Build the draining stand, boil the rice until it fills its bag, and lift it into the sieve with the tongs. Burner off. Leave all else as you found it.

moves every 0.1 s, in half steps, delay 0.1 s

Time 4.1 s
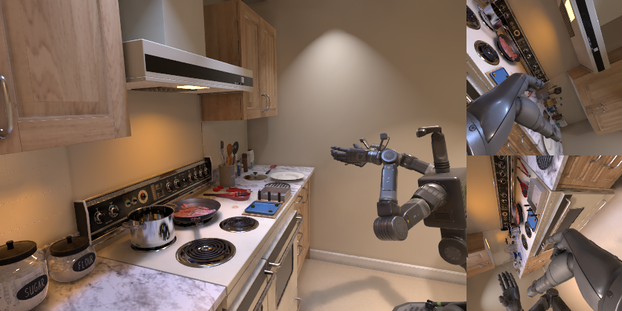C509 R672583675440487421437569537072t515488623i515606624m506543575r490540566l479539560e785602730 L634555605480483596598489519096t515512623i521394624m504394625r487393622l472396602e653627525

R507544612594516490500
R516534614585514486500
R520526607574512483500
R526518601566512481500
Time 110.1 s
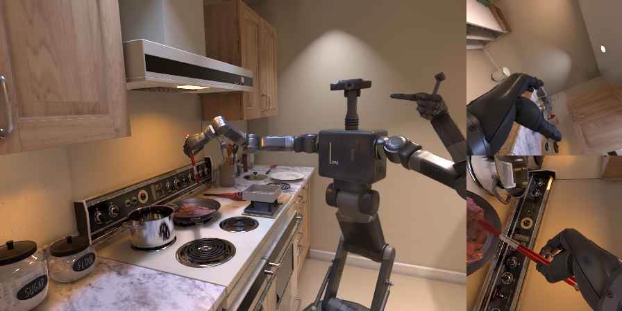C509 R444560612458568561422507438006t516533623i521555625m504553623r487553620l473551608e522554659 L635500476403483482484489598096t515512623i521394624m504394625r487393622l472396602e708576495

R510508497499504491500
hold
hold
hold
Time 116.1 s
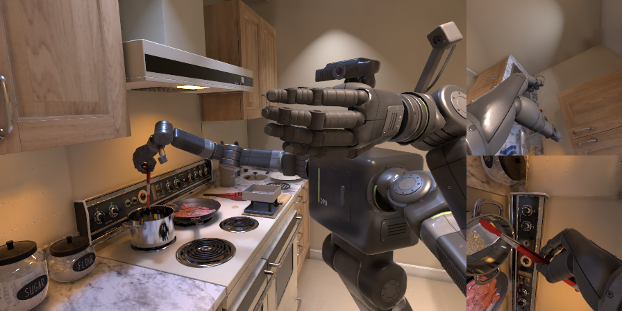C509 R410562541495570571403512481006t516533623i521555625m504553623r487552621l473551608e498553547 L521500337405483526528489595096t515512623i521394624m504394625r487393622l472396602e596576322

hold
hold
hold
hold
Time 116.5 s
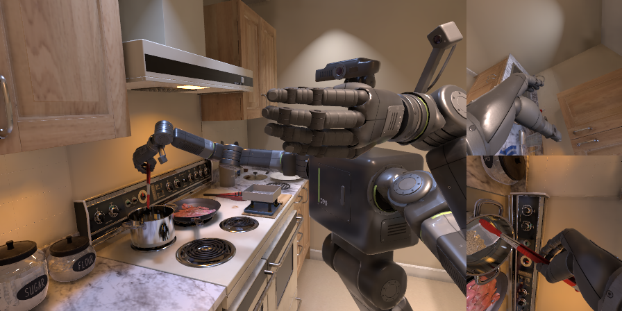C509 R410562541495570571403512481006t516533623i521555625m504553623r487552621l473551608e498553547 L521500337405483526528489595096t515512623i521394624m504394625r487393622l472396602e596576322

hold
Rt500542476i498475487m501482488r501495498l499499500
hold
hold
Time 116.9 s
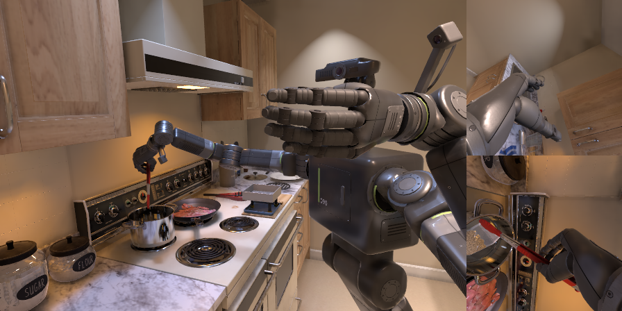C509 R410562541495570571403512481006t516533623i521555625m504553623r487552621l473551608e498553547 L521500337405483526528489595096t515512623i521394624m504394625r487393622l472396602e596576322

hold
hold
hold
Rr501494497l501498500
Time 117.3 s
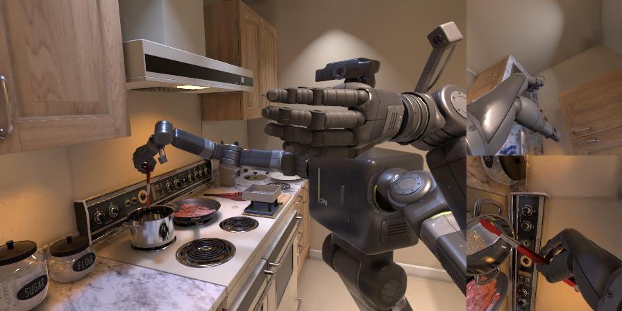C509 R410562541495570571403512481006t516533623i521555625m504553623r487552621l472551608e498553547 L521500337405483526528489595096t515512623i521394624m504394625r487393622l472396602e596576322

hold
hold
Rl501500500
hold
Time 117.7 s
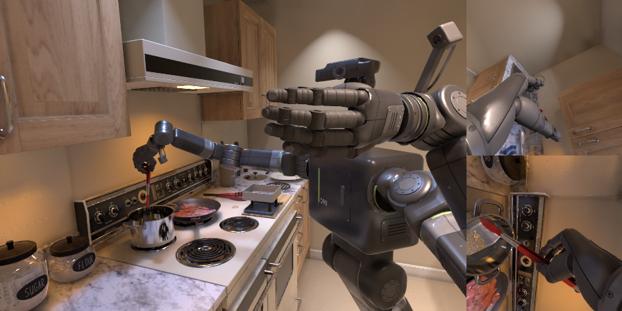C509 R410562541495570571403512481006t516533623i521555625m504553623r487551620l473550608e498553547 L521500337405483526528489595096t515512623i521394624m504394625r487393622l472396602e596576322

hold
hold
hold
hold
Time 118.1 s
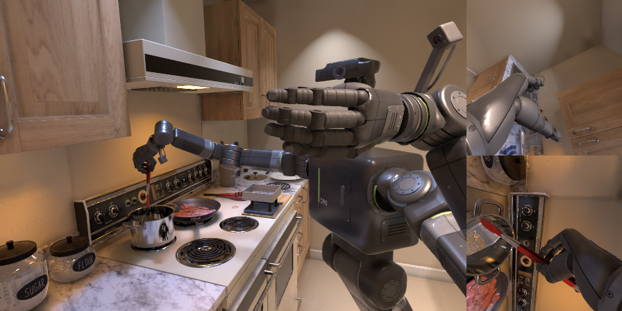C509 R410562541495570571403512481006t516533623i521555625m504553623r487551620l474550609e498553547 L521500337405483526528489595096t515512623i521394624m504394625r487393622l472396602e596576322

hold
hold
Rl499499499
hold
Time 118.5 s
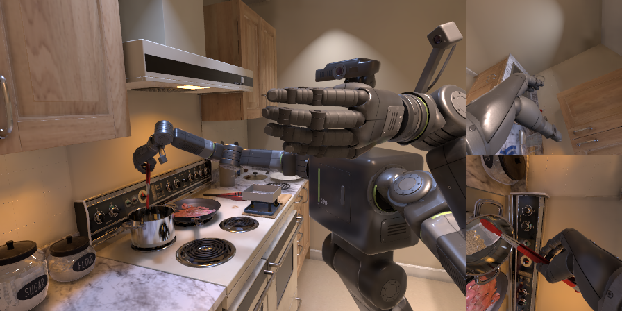C509 R410562541495570571403512481006t516533623i521555625m504553623r487551620l473550609e498553547 L521500337405483526528489595096t515512623i521394624m504394625r487393622l472396602e596576322

hold
hold
hold
hold
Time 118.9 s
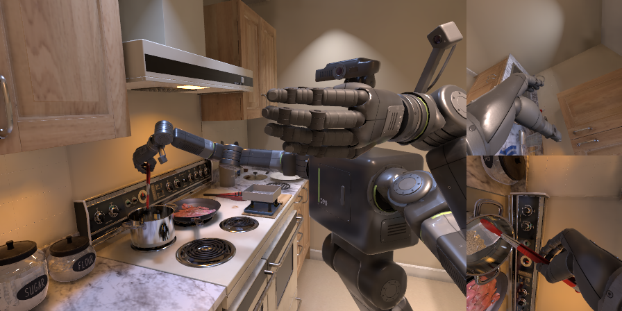C509 R410562541495570571403512481006t516533623i521555625m504553623r487551620l472550608e498553547 L521500337405483526528489595096t515512623i521394624m504394625r487393622l472396602e596576322

hold
hold
hold
Rl501499500
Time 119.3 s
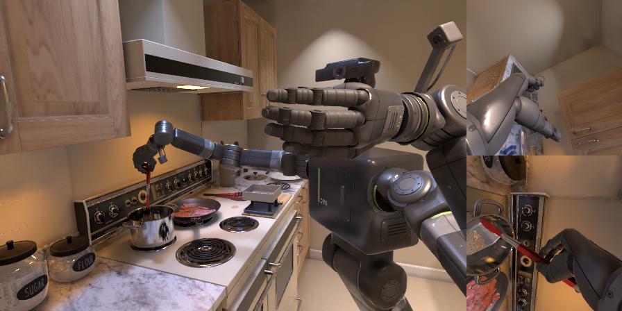C509 R410562541495570571403512481006t516533623i521555625m504553623r487551620l472550608e498553547 L521500337405483526528489595096t515512623i521394624m504394625r487393622l472396602e596576322

hold
hold
hold
hold
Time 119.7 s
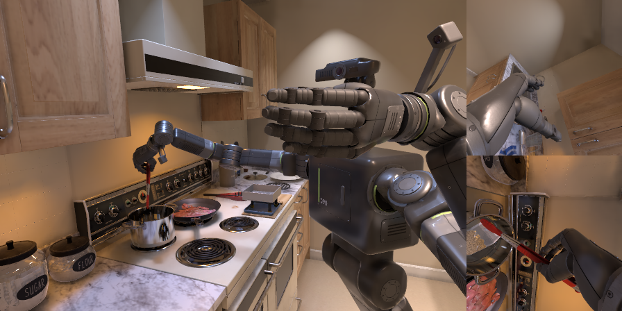C509 R410562541495570571403512481006t516533623i521555625m504553623r487551620l473550608e498553547 L521500337405483526528489595096t515512623i521394624m504394625r487393622l472396602e596576322

hold
hold
hold
hold
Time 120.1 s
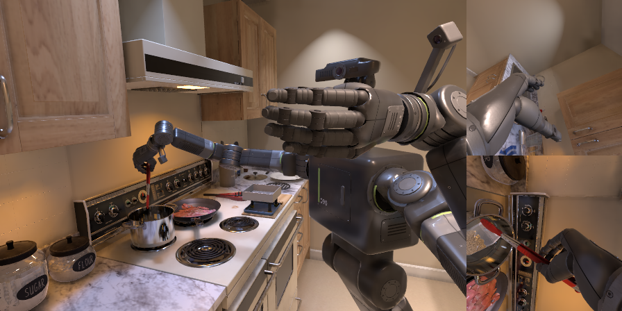C509 R410562541495570571403512481006t516533623i521555625m504553623r487551620l473550608e498553547 L521500337405483526528489595096t515512623i521394624m504394625r487393622l472396602e596576322

hold
hold
hold
hold
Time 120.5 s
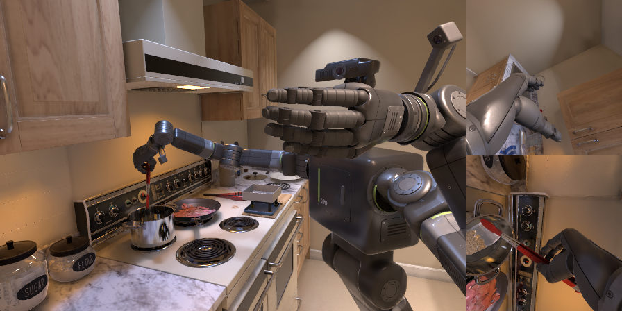C509 R410562541495570571403512481006t516533623i521555625m504553623r487551620l473550608e498553547 L521500337405483526528489595096t515512623i521394624m504394625r487393622l472396602e596576322

hold
hold
hold
hold
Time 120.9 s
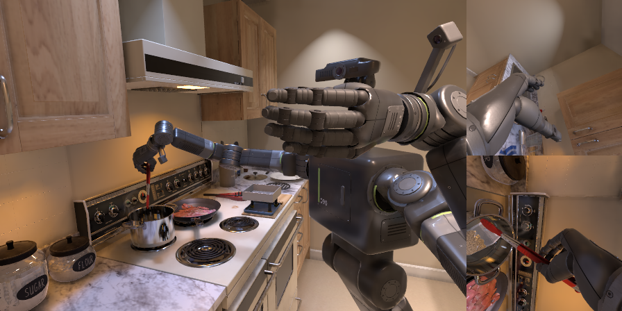C509 R410562541495570571403512481006t516533623i521555625m504553623r487551620l473550608e498553547 L521500337405483526528489595096t515512623i521394624m504394625r487393622l472396602e596576322

hold
hold
hold
hold
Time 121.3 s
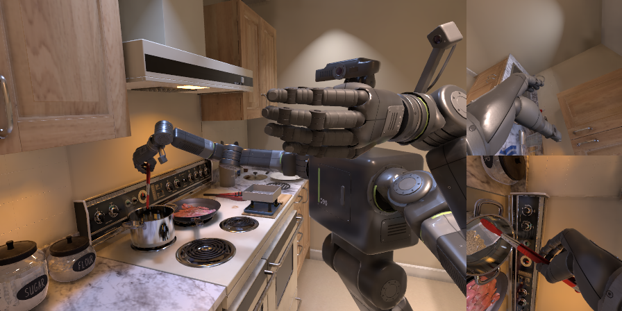C509 R410562541495570571403512481006t516533623i521555625m504553623r487551620l473550608e498553547 L521500337405483526528489595096t515512623i521394624m504394625r487393622l472396602e596576322

hold
hold
hold
hold
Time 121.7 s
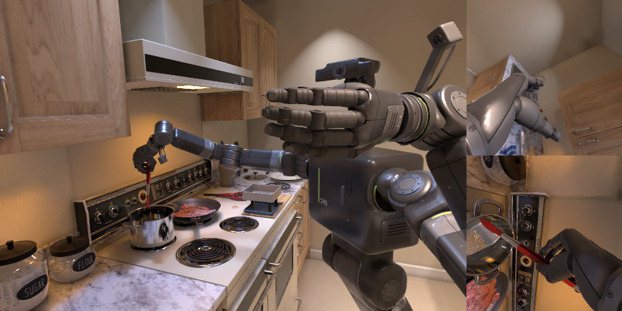C509 R410562541495570571403512481006t516533623i521555625m504553623r487551620l473550608e498553547 L521500337405483526528489595096t515512623i521394624m504394625r487393622l472396602e596576322

hold
hold
hold
hold
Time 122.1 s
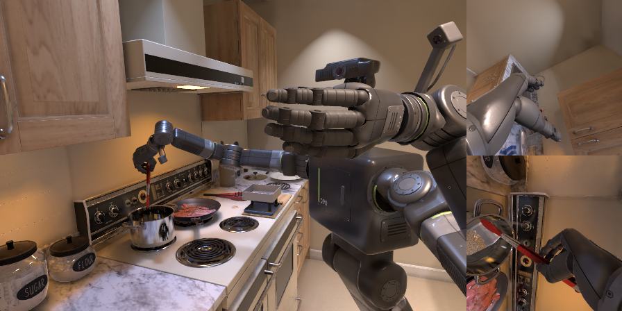C509 R410562541495570571403512481006t516533623i521555625m504553623r487551620l473550608e498553547 L521500337405483526528489595096t515512623i521394624m504394625r487393622l472396602e596576322

Rm501483488l502499499
hold
hold
hold
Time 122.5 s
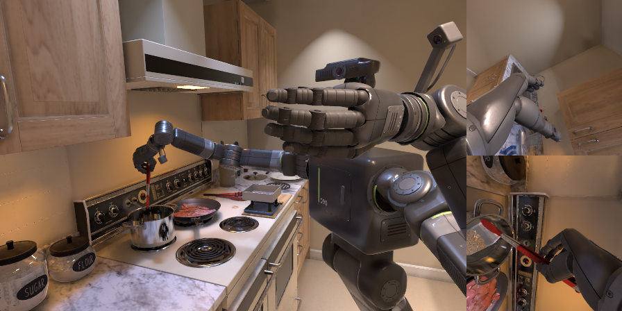C509 R410562541495570571403512481006t516533623i521555625m504553623r487551620l474550608e498553547 L521500337405483526528489595096t515512623i521394624m504394625r487393622l472396602e596576322

hold
hold
hold
Rl499500500
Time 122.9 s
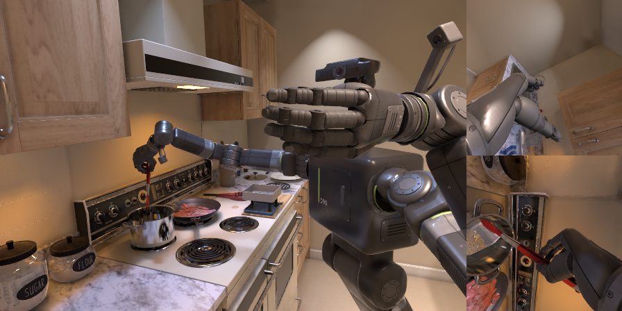C509 R410562541495570571403512481006t516533623i521555625m504553623r487551620l474550608e498553547 L521500337405483526528489595096t515512623i521394624m504394625r487393622l472396602e596576322

hold
hold
hold
hold
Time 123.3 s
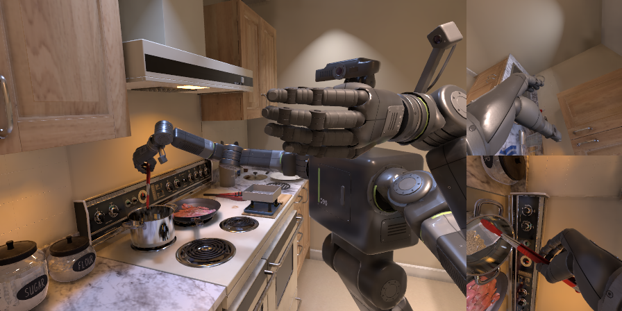C509 R410562541495570571403512481006t516533623i521555625m504553623r487551620l473550608e498553547 L521500337405483526528489595096t515512623i521394624m504394625r487393622l472396602e596576322

hold
hold
hold
hold
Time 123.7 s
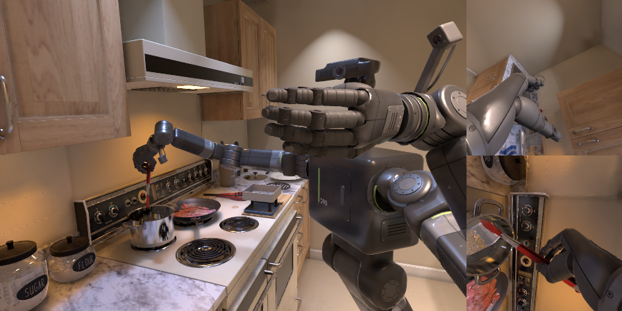C509 R410562541495570571403512481006t516533623i521555625m504553623r487551620l473550608e498553547 L521500337405483526528489595096t515512623i521394624m504394625r487393622l472396602e596576322

hold
Rm501483489l501499500
hold
hold
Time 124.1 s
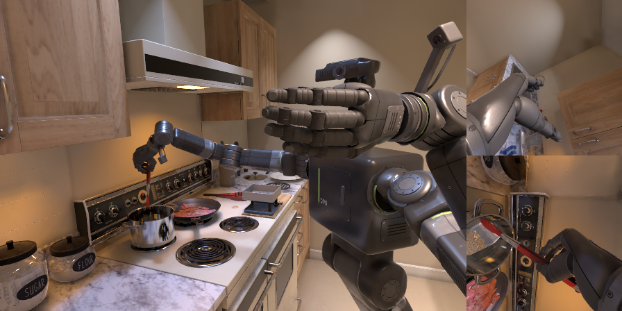C509 R410562541495570571403512481006t516533623i521555625m504553623r487551620l473550608e498553547 L521500337405483526528489595096t515512623i521394624m504394625r487393622l472396602e596576322

hold
hold
hold
hold
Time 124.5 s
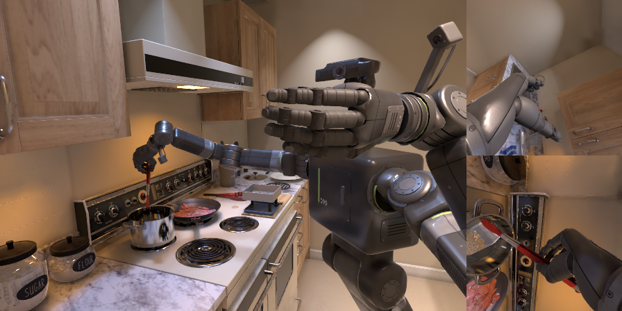C509 R410562541495570571403512481006t516533623i521555625m504553623r487551620l474550608e498553547 L521500337405483526528489595096t515512623i521394624m504394625r487393622l472396602e596576322

hold
hold
hold
hold
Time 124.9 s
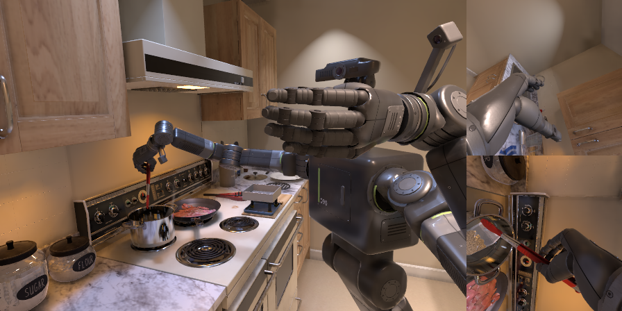C509 R410562541495570571403512481006t516533623i521555625m504553623r487551620l474550608e498553547 L521500337405483526528489595096t515512623i521394624m504394625r487393622l472396602e596576322

hold
hold
hold
hold
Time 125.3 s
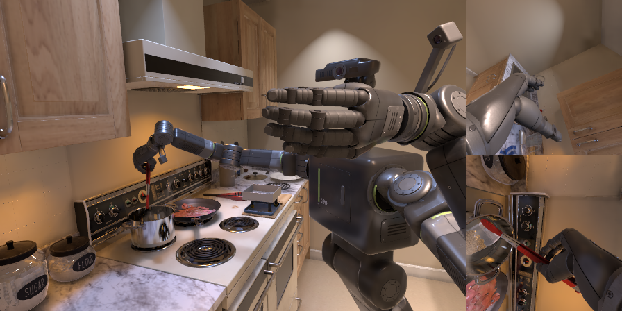C509 R410562541495570571403512481006t516533623i521555625m504553623r487551620l474550608e498553547 L521500337405483526528489595096t515512623i521394624m504394625r487393622l472396602e596576322

hold
hold
Rl499499500
hold
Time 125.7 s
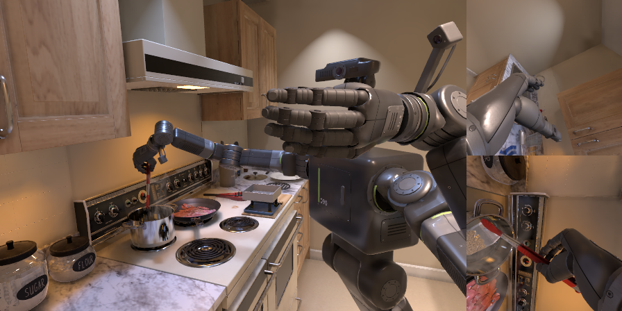C509 R410562541495570571403512481006t516533623i521555625m504553623r487551620l473550608e498553547 L521500337405483526528489595096t515512623i521394624m504394625r487393622l472396602e596576322

hold
hold
hold
hold
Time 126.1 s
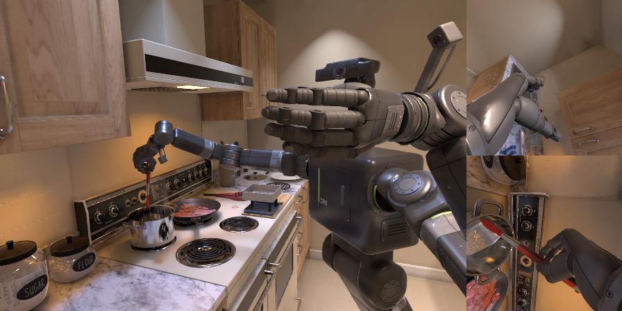C509 R410562541495570571403512481006t516533623i521555625m504553623r487551620l472549608e498553547 L521500337405483526528489595096t515512623i521394624m504394625r487393622l472396602e596576322

hold
hold
hold
hold
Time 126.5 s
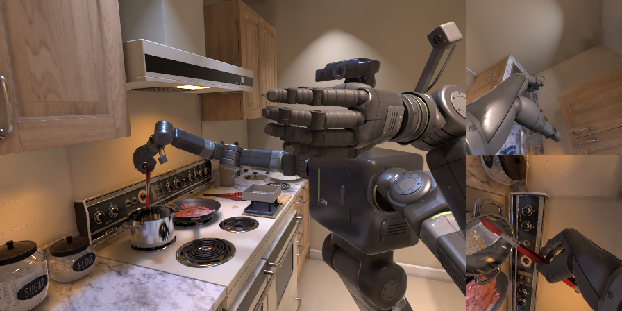C509 R410562541495570571403512481006t516533623i521555625m504553623r487551620l472549608e498553547 L521500337405483526528489595096t515512623i521394624m504394625r487393622l472396602e596576322

hold
hold
Rt499542476l501500500
hold
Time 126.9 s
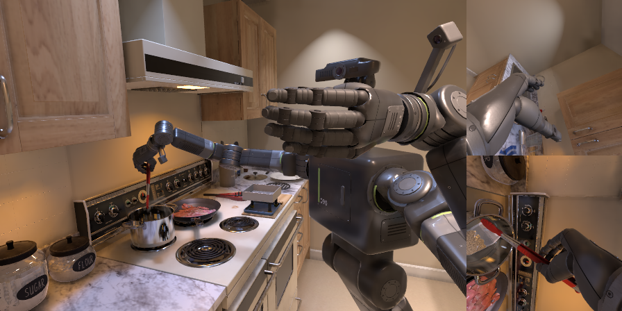C509 R410562541495570571403512481006t516533623i521555625m504553623r487551620l472549608e498553547 L521500337405483526528489595096t515512623i521394624m504394625r487393622l472396602e596576322

hold
hold
hold
hold
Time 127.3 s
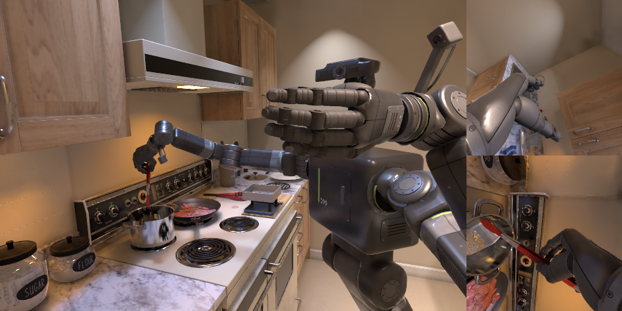C509 R410562541495570571403512481006t516533623i521555625m504553623r487551620l473550608e498553547 L521500337405483526528489595096t515512623i521394624m504394625r487393622l472396602e596576322

Rl501498499
hold
hold
hold
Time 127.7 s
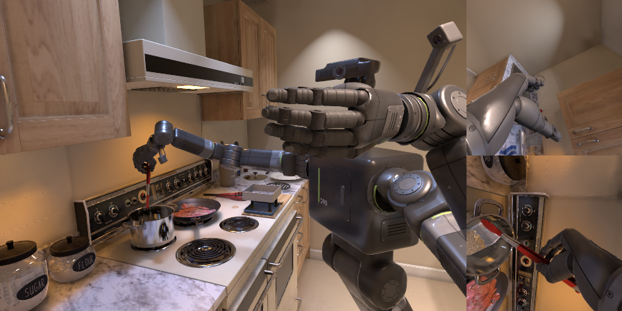C509 R410562541495570571403512481006t516533623i521555625m504553623r487551620l473549608e498553547 L521500337405483526528489595096t515512623i521394624m504394625r487393622l472396602e596576322

hold
hold
hold
hold
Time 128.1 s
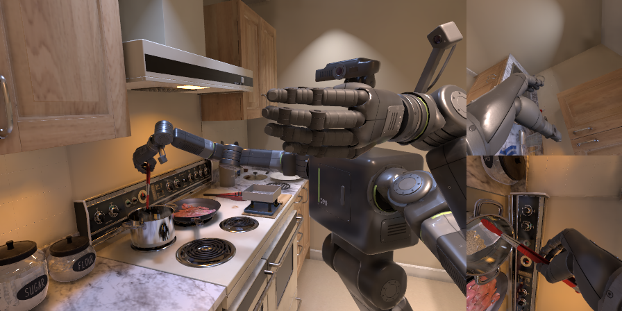C509 R410562541495570571403512481006t516533623i521555625m504553623r487551620l473549608e498553547 L521500337405483526528489595096t515512623i521394624m504394625r487393622l472396602e596576322

hold
hold
hold
hold
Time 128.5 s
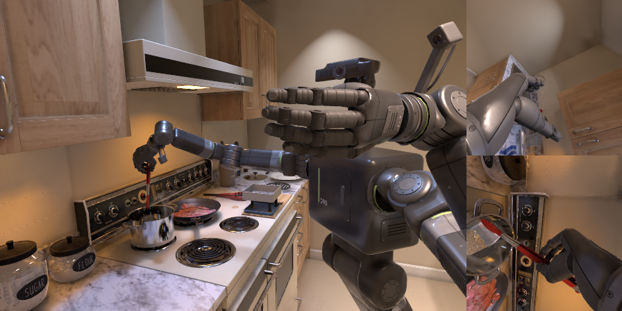C509 R410562541495570571403512481006t516533623i521555625m504553623r487551620l473549608e498553547 L521500337405483526528489595096t515512623i521394624m504394625r487393622l472396602e596576322

hold
hold
hold
hold
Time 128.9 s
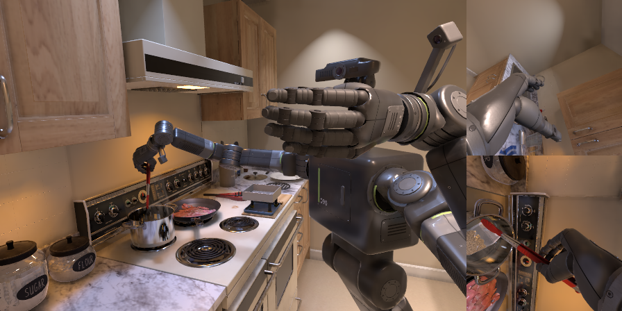C509 R410562541495570571403512481006t516533623i521555625m504553623r487551620l473549608e498553547 L521500337405483526528489595096t515512623i521394624m504394625r487393622l472396602e596576322

hold
hold
hold
hold
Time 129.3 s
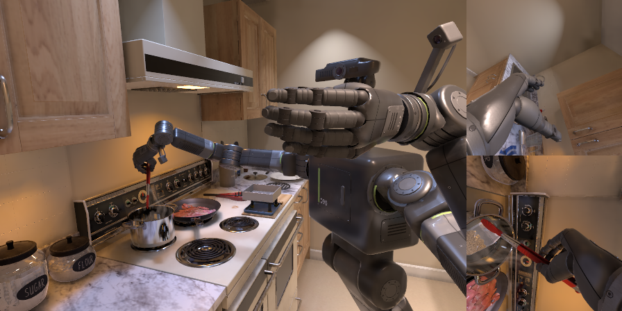C509 R410562541495570571403512481006t516533623i521555625m504553623r487551620l473549608e498553547 L521500337405483526528489595096t515512623i521394624m504394625r487393622l472396602e596576322

hold
hold
hold
hold
